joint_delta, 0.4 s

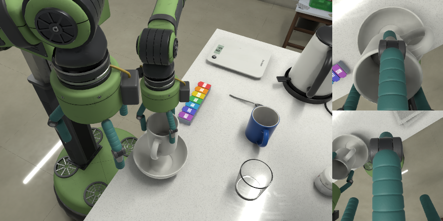R joints -36 129 51 86 -60 99 -154, 461 -340 343, 0 0 -100, 0 -100 0, 102. L joints 103 -15 -101 61 -76 79 -110, 474 -162 164, 9 -6 -99, -7 -100 5, 78. Torso joints 808. Camera 658 -516 714, -28 57 -77, 89 46 1

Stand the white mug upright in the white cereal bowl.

R500501500500500500500500 L463497474504476466507490
